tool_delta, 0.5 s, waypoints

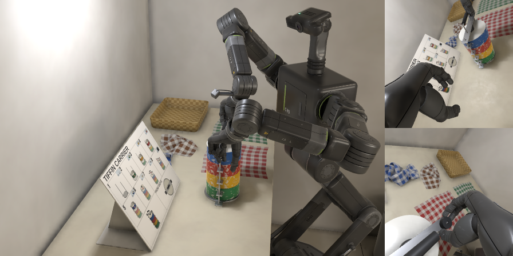R 134 690 1434, 0 100 0, -30 0 95, 24, tips 14 25 124, 24 64 126, 6 64 126, -10 43 56, -22 42 51. L 103 631 1050, 0 100 0, 48 0 -88, 45, tips 15 -17 124, 24 -76 126, 6 -77 125, -10 -40 66, -22 -39 60. Base. Camera 954, 0 44 90, 100 0 0

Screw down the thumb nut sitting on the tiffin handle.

R500500501500500495509t501498500i500507499m500507499r500498507l501499506 L500500500500500500501t500501499i500500500m501500500r500500500l500500500 B500500500
